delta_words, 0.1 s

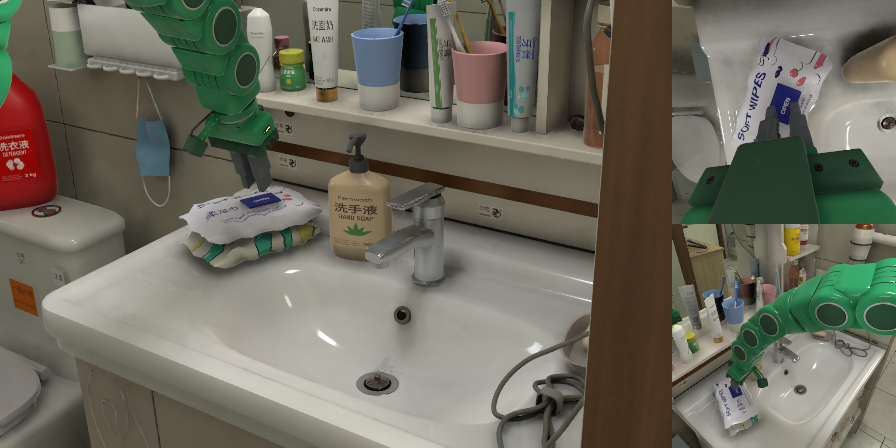R -146 505 1345, 13 93 33, 87 5 -49, 18. Camera 1416, -2 40 92, 100 4 0

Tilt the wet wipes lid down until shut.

R left 12 up 35 near 26 tipnear 1 open 40
